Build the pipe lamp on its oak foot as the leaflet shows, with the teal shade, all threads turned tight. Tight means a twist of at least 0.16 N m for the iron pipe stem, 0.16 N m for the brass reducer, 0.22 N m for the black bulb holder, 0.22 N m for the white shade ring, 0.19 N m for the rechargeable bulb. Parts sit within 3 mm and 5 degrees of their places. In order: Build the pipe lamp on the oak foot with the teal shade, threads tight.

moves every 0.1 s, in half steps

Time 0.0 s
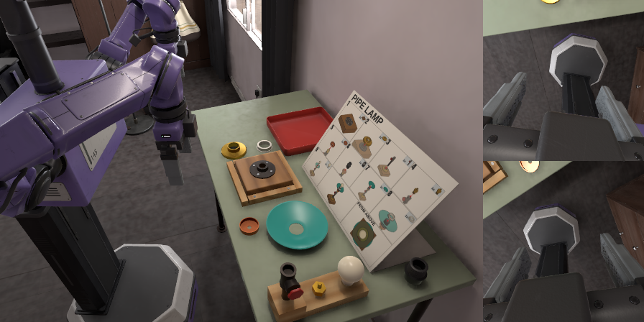C541 R463623385500600500495500400094e410571320 L448620474500600500495500400094e416580550

hold
B505500500
B519500500
B534500500
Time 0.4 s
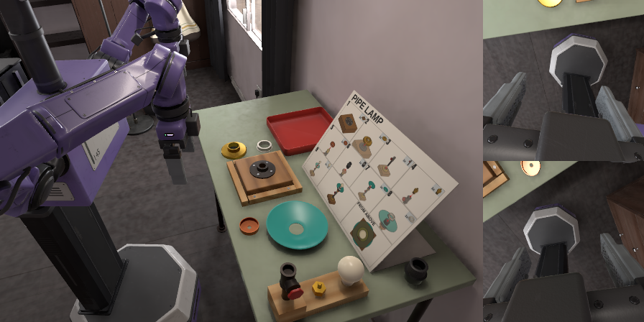C541 R467622385501600500495500400094e413571320 L451620474501600500495500400094e420581550

B542500500
B541500500
B530500500
B514500500
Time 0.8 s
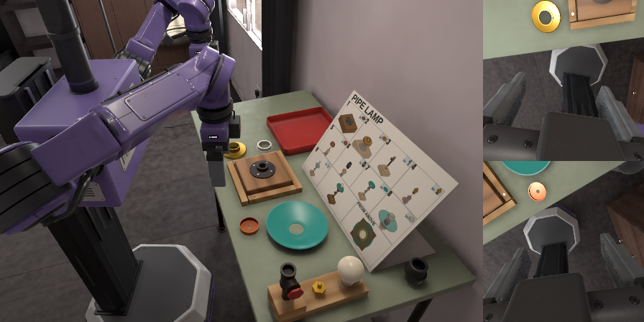C541 R485624384499600500495500400094e430571319 L470621473499600500495500400094e436580549

hold
hold
hold
hold
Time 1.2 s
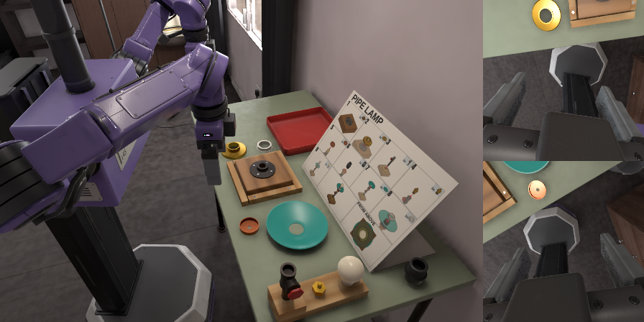C541 R483623384500600500495500400094e430571319 L468620473500600500495500400094e436580549

hold
hold
hold
hold
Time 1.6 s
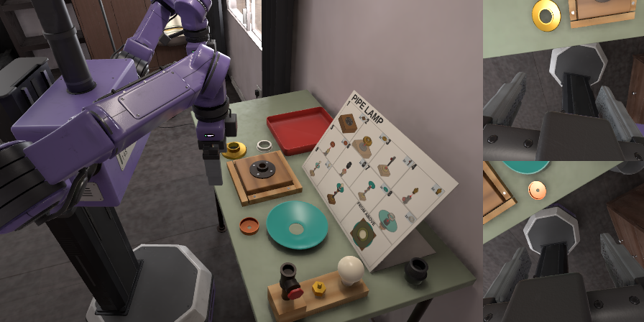C541 R483623384500600500495500400094e430571319 L468620473500600500495500400094e436580549

hold
hold
L508526508500490500476
L513556516500478500500
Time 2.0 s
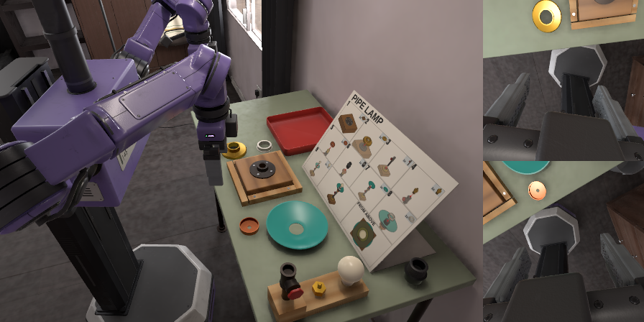C541 R484623384500600500495500400094e430571319 L469623473500600500499500400072e436581549

L524592525500464500500
L533616531500458500500
L535630535500456500500
L535632535500454500500
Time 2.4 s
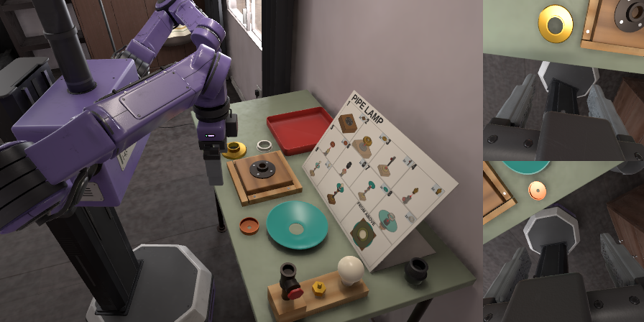C541 R484623384500600500495500400094e430571319 L475645479499600500526500403070e437591554

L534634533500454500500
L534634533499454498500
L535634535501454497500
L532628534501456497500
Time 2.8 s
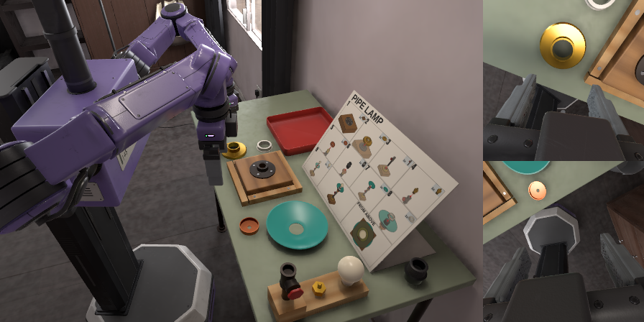C541 R484623384500600500495500400094e430571319 L482671486499600500554500416070e439600556

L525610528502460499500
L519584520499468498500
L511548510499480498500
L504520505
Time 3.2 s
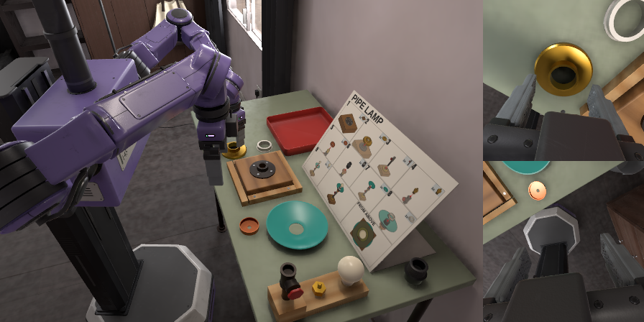C541 R484623384500600500495500400094e430571319 L485686489499600500569500427070e441605556

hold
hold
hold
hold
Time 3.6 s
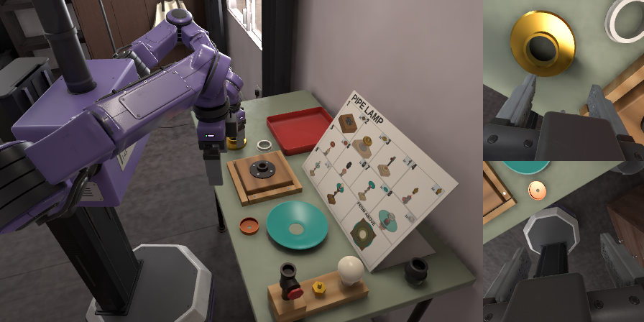C541 R484623384500600500495500400094e430571319 L485686489500600500569500427070e441605556

hold
hold
L502492519500482500500
L501486539500466500500
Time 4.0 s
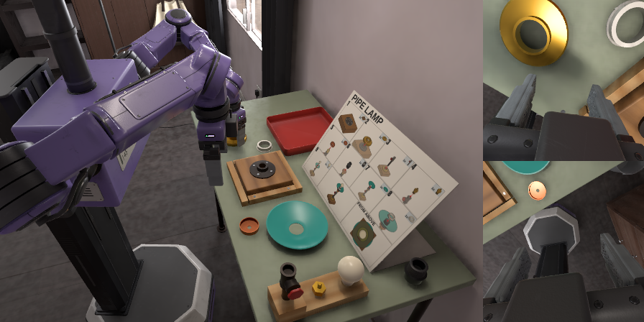C541 R484623384500600500495500400094e430571319 L485685491500600500573500432070e440605557

L501494548502456499500
L500504541502458499500
L500508526502472499500
hold
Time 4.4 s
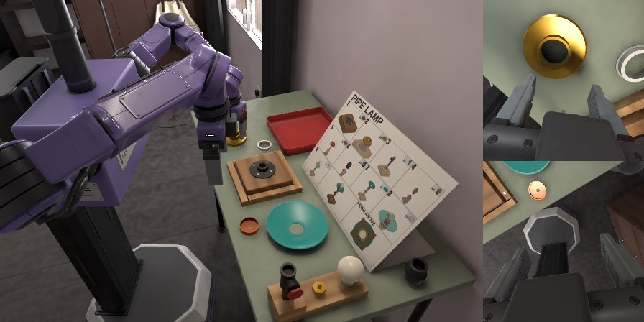C541 R484623384500600500495500400094e430571319 L485685498500600500587500451070e433609560

L501500502500498500500
hold
hold
L501476513500498500500
L500454526500494500500
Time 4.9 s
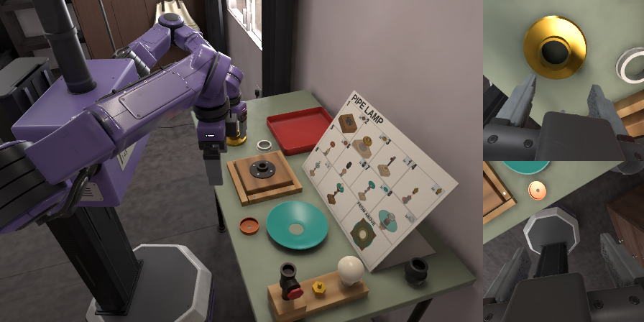C541 R484623384500600500495500400094e430571319 L485684499500600500587500451070e432610561

L500452535500490500500
L499476538500488500500
L500522535501488502500
L499562529501488502500
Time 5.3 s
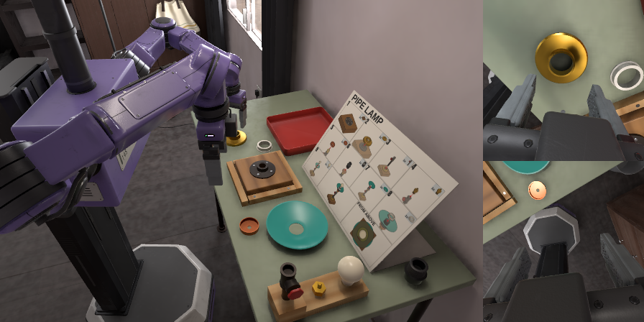C541 R483623384500600500495500400094e430571319 L485679506500600500591500458070e425614563

L501580517501490502500
L499576507500490500500
L498548501
hold
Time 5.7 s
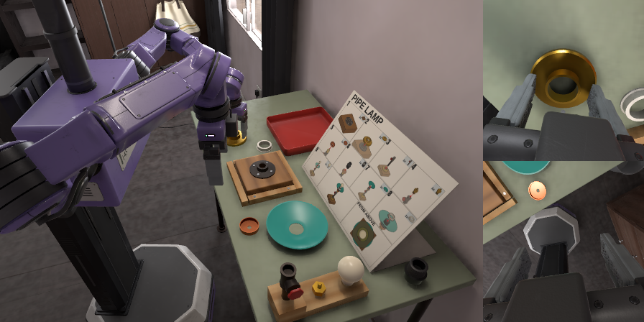C541 R484623384500600500495500400094e430571319 L485693508499600500593501463070e426614562

L500502500
hold
hold
L500500500500500500460
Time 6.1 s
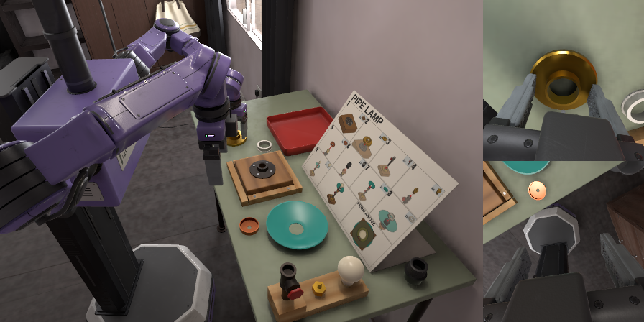C541 R484623384500600500495500400094e430571319 L485693508500600500593500464070e426614562

L500500500500500500460
L500500500500500500460
L500500500502500499490
L500496500500500500490
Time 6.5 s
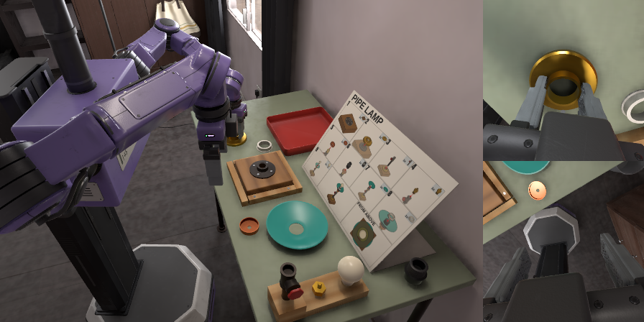C541 R484623384500600500495500400094e430571319 L485693508500600500593500464044e426614562

L500488500500500500490
L507470491
L518444471500496500500
L533430440500494500500e559456481
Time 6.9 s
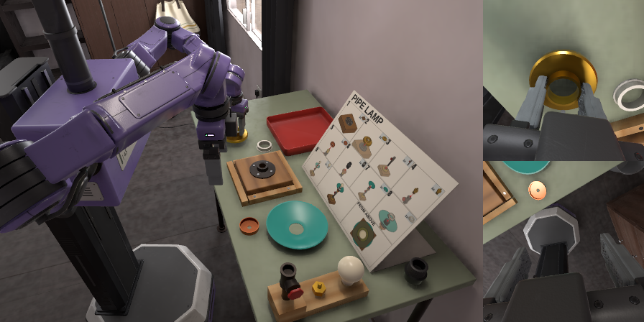C541 R484623384500600500495500400094e430571319 L487686505500600500594500465044e428613562

L551428411500492500500
L561440389500492500500
L570452379500492500500
L570464374499492498500
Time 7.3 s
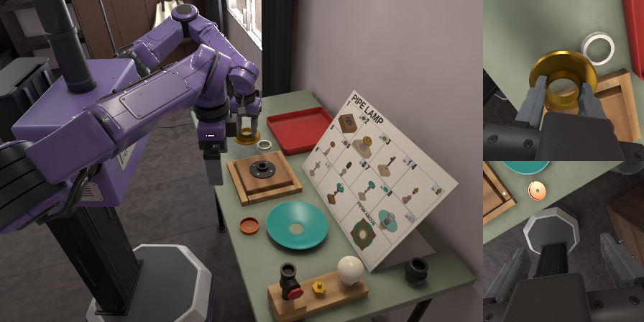C541 R484623384500600500495500400094e430571319 L499675484499600501595501470044e448600551

L569476372497492499500
L563488384497492499500
L552502404497492499500
L536508437
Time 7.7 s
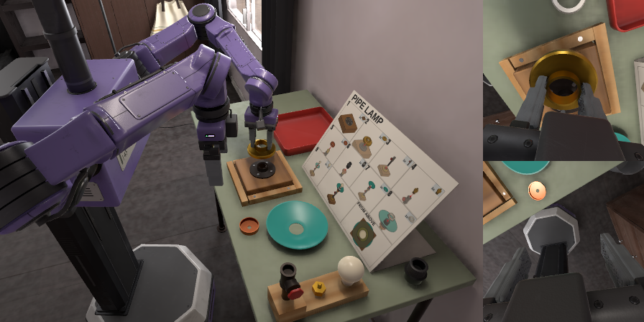C541 R484623384500600500495500400094e430571319 L510674463499600501597501475044e466596532

L519506468
hold
hold
hold
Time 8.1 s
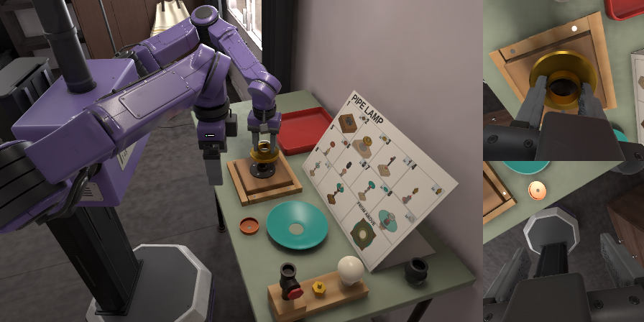C541 R484623384500600500495500400094e430571319 L512674461500600500597500476044e469596529

L496502480500500500504
L489506459
L488514451
L489520459
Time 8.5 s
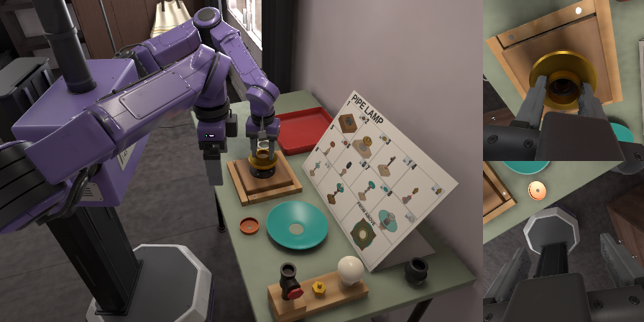C541 R484623384500600500495500400094e430571319 L510676454500600500597500476044e471597525

L494522476499500498500
L499522492
L500522500
L500522500
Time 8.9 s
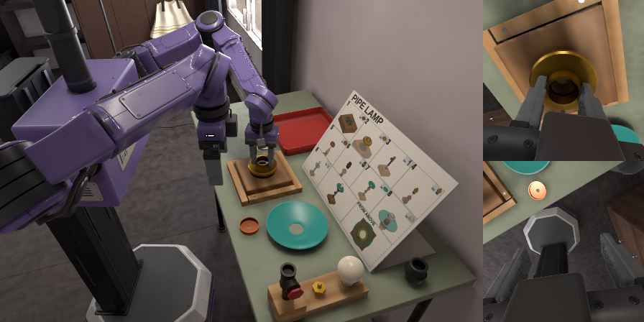C541 R484623384500600500495500400094e430571319 L510680452501600500597499476044e473599523

L500522500
L500520500
hold
L500504500
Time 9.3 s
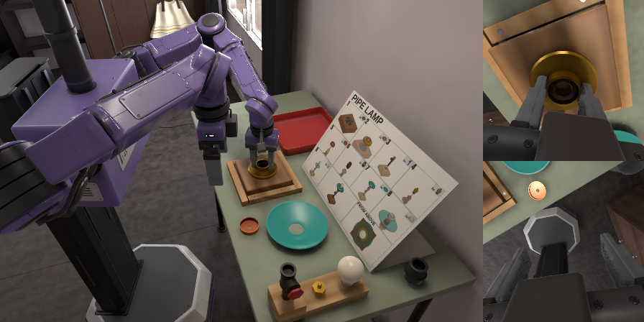C541 R484623384500600500495500400094e430571319 L510683452500600500597500476044e473600522

hold
hold
R500500500500500500460 L500502500500500500515
hold
hold
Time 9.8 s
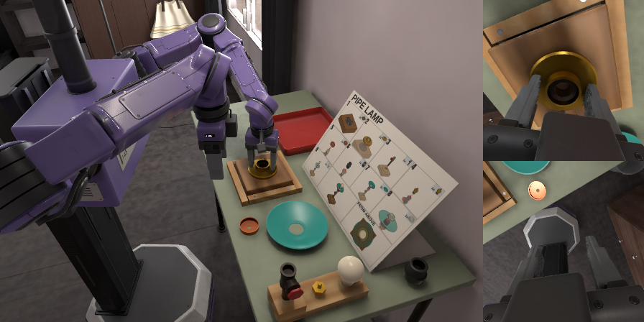C541 R484623384500600500495500400054e430571319 L510684452500600500597500476059e473601522

hold
R507504491 L498492501
R522516475500498500500 L498478501
R540530452500496500500 L502454510500502500500
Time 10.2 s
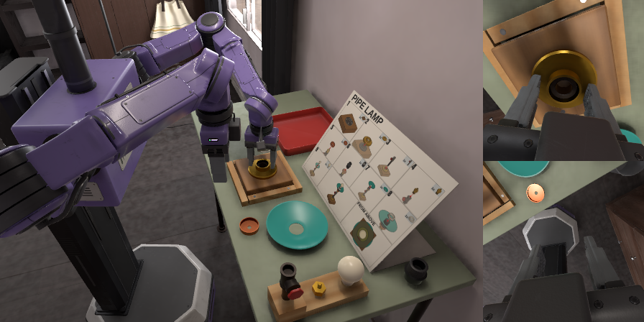C541 R486625381500600500496500400054e430572318 L509681452501600500597499475059e473600523

R558542432500494500500 L507426525500508500500
R567552417500494500500 L513410551500518500500
R571556413500494500500e517552473 L519408579500526500500
R573558412499494498500e518552477 L523418603501528502500
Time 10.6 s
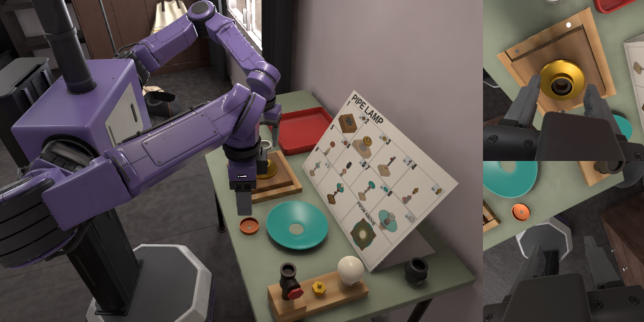C541 R499635365499600501500501400054e433580313 L512665463501600499593499464059e467593530

R575558411497494499500e522546484 L526430617501530502500
R575560411497494499500 L529438623503530501500
R573562412499494498500 L528446627503530501500
R563558423499494498500 L529452629503530501500
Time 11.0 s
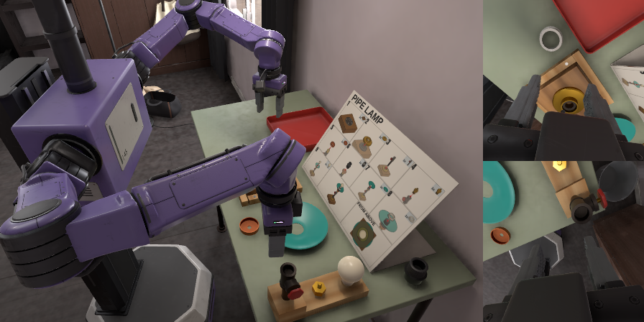C541 R513646348499600500504500400054e437588311 L518653486501600500584499446059e456590541

R548548440 L528456632501530502500e456504539
R531534465499496498500 L528458632501530502500e463506531
R515516485499498498500 L528462632503530501500
R505504496 L527468619502528499500
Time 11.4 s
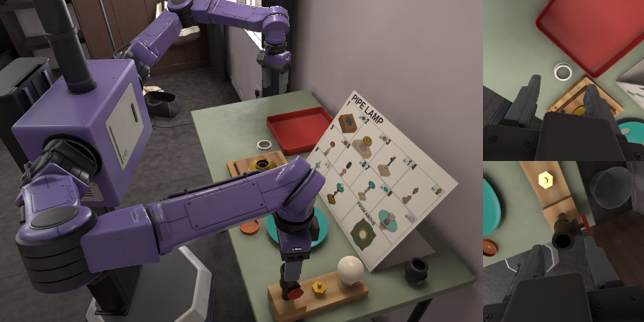C541 R518652342499600500506500400054e440592311 L523645511500600499572499430059e448590547

L522474597502524499500
L515482565503516501500
L508492534503508501500
hold
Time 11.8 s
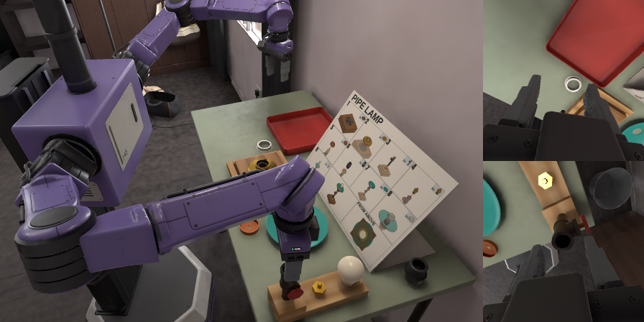C541 R518652342500600500506500400054e440592311 L526642522500600500565500424059e446590549

hold
hold
R499514503
R499530503
R499540503
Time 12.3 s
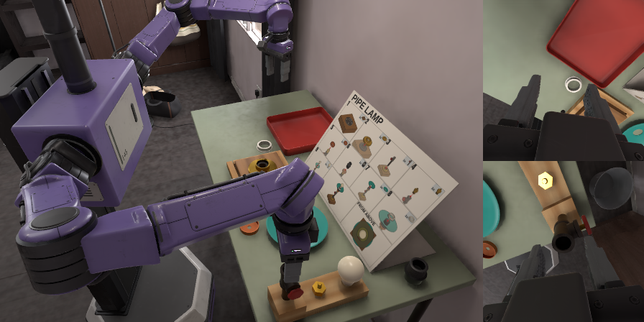C541 R518654342500600500506500400054e441592311 L526642522500600500565500424059e446590549

R500538500
R498524501
R500510500
hold
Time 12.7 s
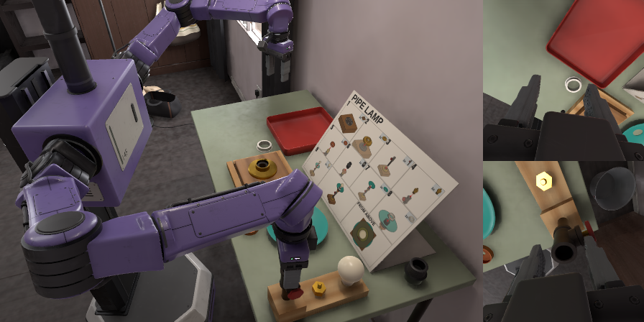C541 R518660342500600500506500400054e441594311 L526642522500600500565500424059e446590549

R500500500
hold
R500500500502500499460
R500500500500500500460
R500500500500500500460
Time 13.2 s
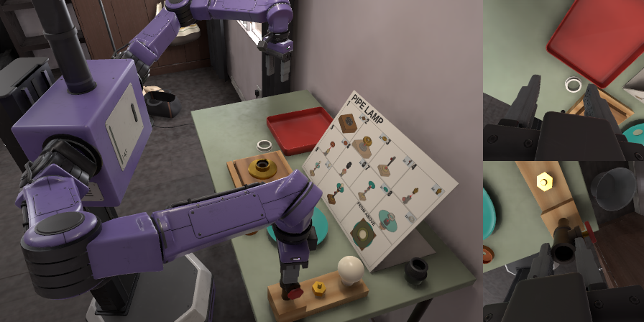C541 R518660342500600500506500400031e441594311 L526642522500600500565500424059e446590549

R500500500500500500490
R500484500500500500490e497502497
R500458500500500500490
R500430500
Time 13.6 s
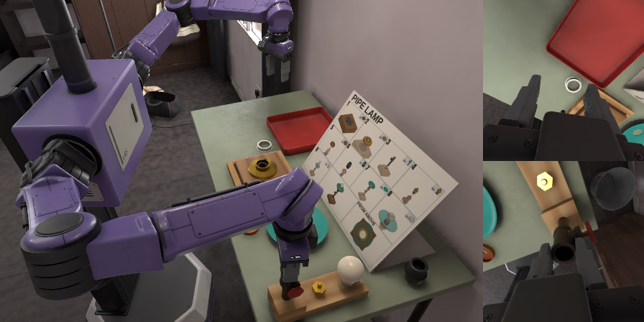C541 R518657342500600500506500400031e441594311 L526642522500600500565500424059e446590549

R498412501
R498414510499490498500
R498430520499474498500
R497446543500446500500e512490512
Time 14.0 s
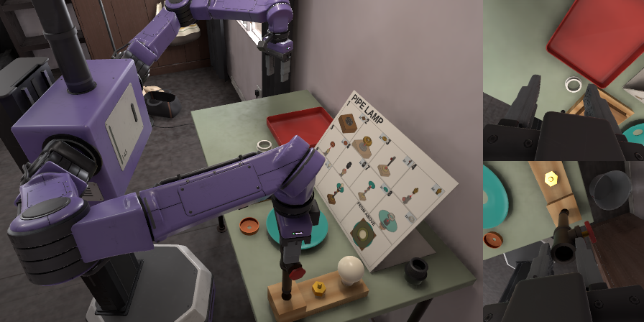C541 R518642344500600500513500401031e440588313 L526642522500600500565500424059e446590549

R494456568500412500500e520496515
R492460588500386500500e529496522
R491464602500374500500e534496529 L498500501
R491468606499370498500e540500533
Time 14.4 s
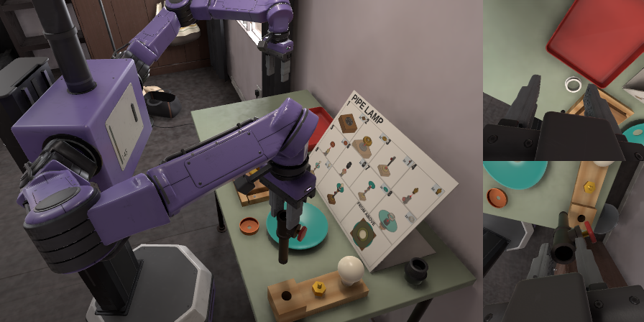C541 R517634359500600500573500431031e445587317 L526642522500600500565500424059e446590549

R491474606499368498500e542502536
R491478606500368500500e546506541
R489480607500368500500e550512546
R490484609500368500500
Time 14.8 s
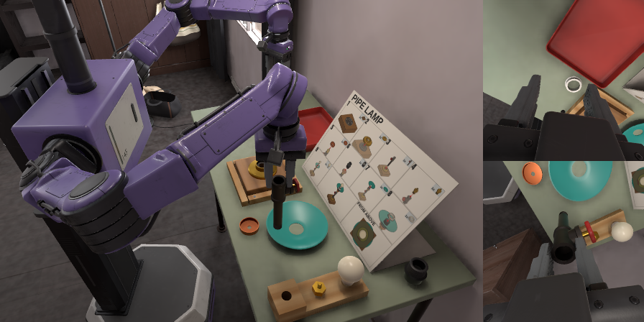C541 R515630380500600500599500513031e453588324 L526642522500600500565500424059e446590549

R490488609500368500500
R490490609500368500500e552524560
R491494611502368499500
R491498611502368499500
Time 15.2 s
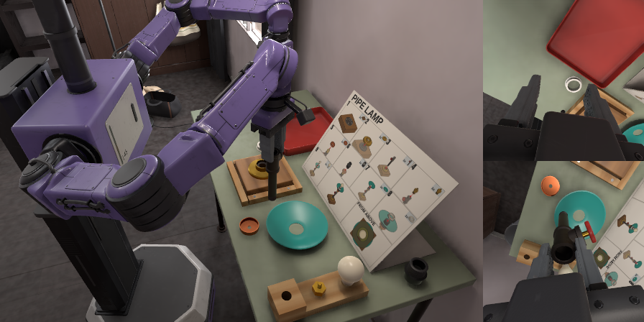C541 R513628401500600500553500585031e464592336 L526642522500600500565500424059e446590549

R490500609502368499500e547536578
R490504609500368500500e543544586
R490510609500370500500e540552594
R490516609502370499500e532552595
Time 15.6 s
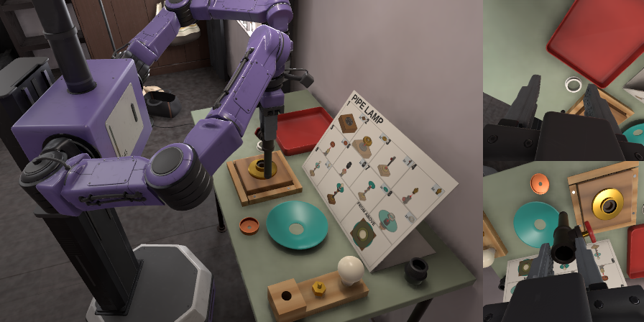C541 R512629422500600500468500595031e472600353 L526642522500600500565500424059e446590549

R491522606502368499500e521542593
R491532600502370499500e511532587
R491542591499372498500e506534580
R493546575499392498500e503540568
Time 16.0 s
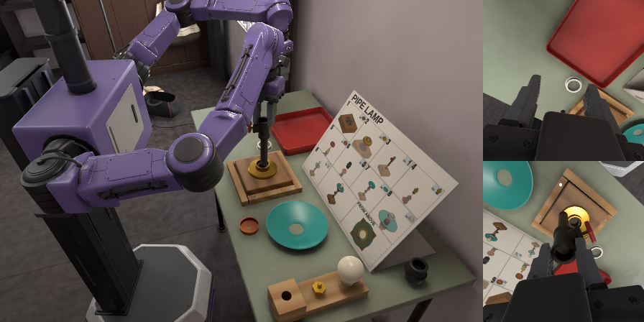C541 R510635442500600500407500537031e475607370 L526642522500600500565500424059e446590549

R494544553500420500500e500542546
R497534529502452499500
R498516512502478499500
hold
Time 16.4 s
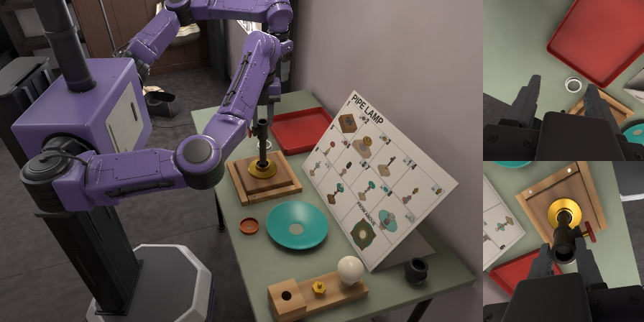C541 R510642449500600500400500498031e475614377 L526642522500600500565500424059e446589549

hold
hold
R499512509498500501504
R499526518
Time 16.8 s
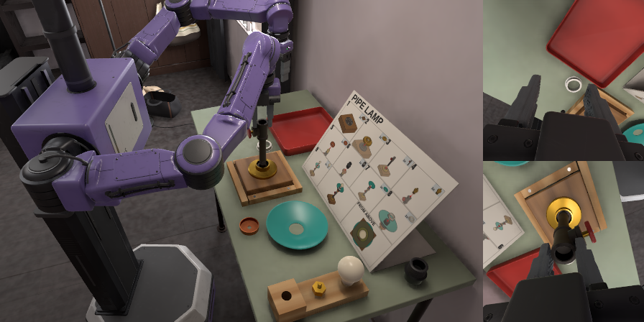C541 R509643450500600500400500498031e475614377 L526642522500600500565500424059e446589549

R498528516
R499522507
R498518501
R497516499
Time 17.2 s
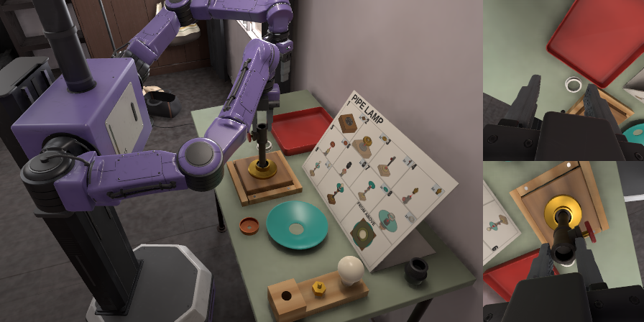C541 R509648452500600500400500498032e475617379 L526642522500600500565500424059e446589549

R499510498
hold
hold
R498502501500548500500e500494496
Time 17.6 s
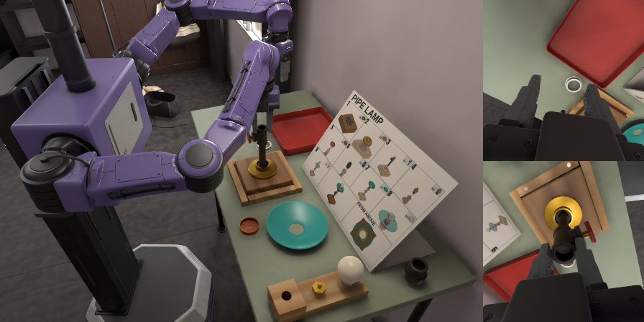C541 R509648452500600500400500500031e475618379 L526642522500600500565500424059e446589549

R498502501500596500500
R498502501500624500500
R498502501500628500500e500458489
R498502501500630500500
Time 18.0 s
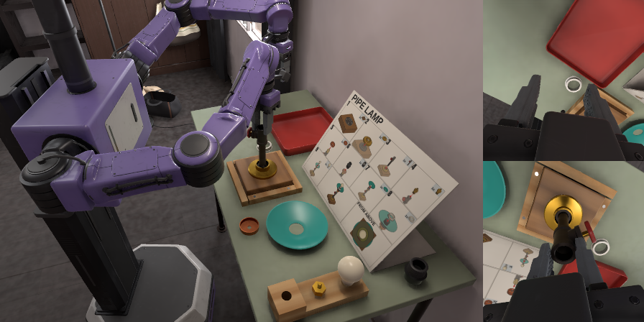C541 R509648452500600500430500572032e475611377 L526642522500600500565500424059e446590549

R498502501498630501500e495460493
R498502501498628501500
R498502501498628501500e493460499
R498500501500628500500
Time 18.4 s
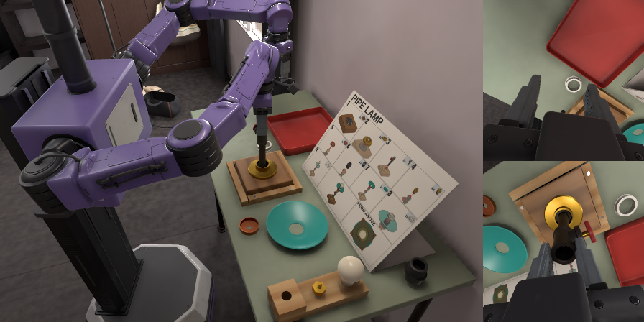C541 R509648452500600500509500600032e474603376 L526642522500600500565500424059e446590549

R498500501500628500500e491458499
R498500501500628500500
R498500501500630500500e488460503
R498500501498630501500
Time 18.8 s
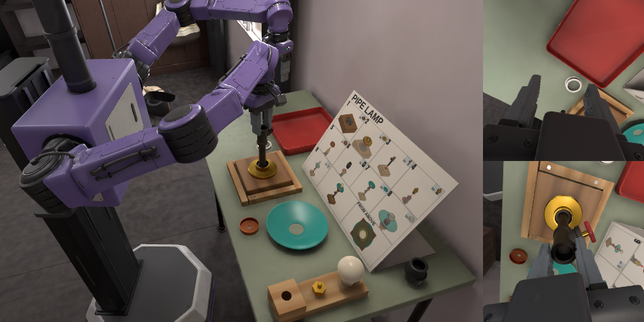C541 R509649452500600501581500558032e472595376 L526642522500600500565500424059e446590549

R498500501498628501500
R498500501500628500500e483460512
R498500501500628500500
R498500501500628500500
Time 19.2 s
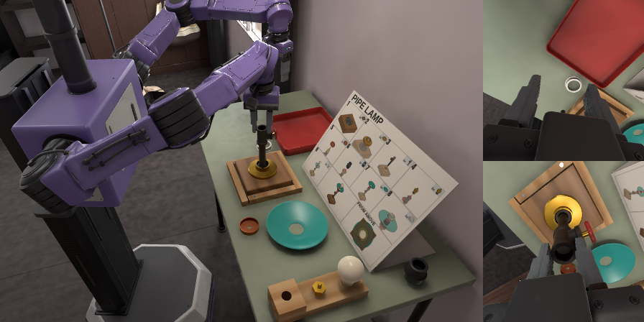C541 R509649452500600501597500477032e469587378 L526642522500600500565500424059e446590549

R499498503500628500500e479462518
R499498503500628500500
R500498500500628500500
R500498500500628500500e473466524
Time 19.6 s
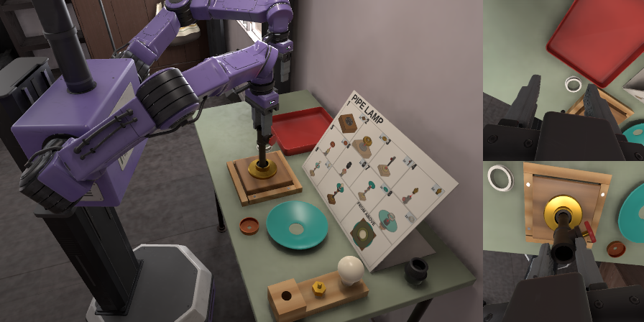C541 R509649452500600501546500411032e465579382 L526642522500600500565500424059e446590549

R500498500500628500500
R500498500500630500500
R500498500500630500500e471472530
R500498500500628500500
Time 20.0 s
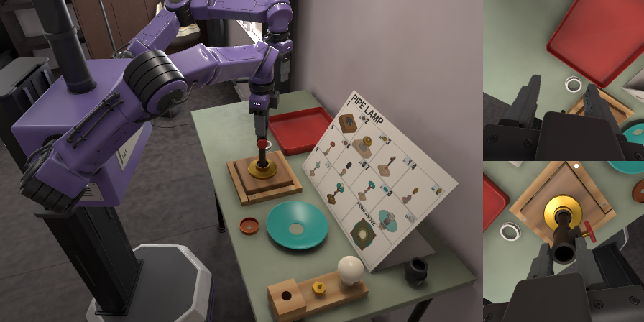C541 R509649452500600501463501407032e459574387 L526642522500600500565500424059e446590549

R500498500499628498500e477484523
R500496500499628498500e485490515
R500496500499628498500e492496508
R500496500500628500500e497496503
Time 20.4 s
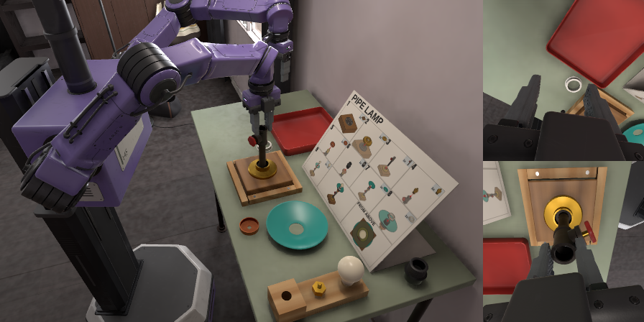C541 R509649452500600500406500467031e456571391 L526642522500600500565500424059e446590549

R500496500500622500500e497496503
R500496500500582500500
hold
R500496500500508500500
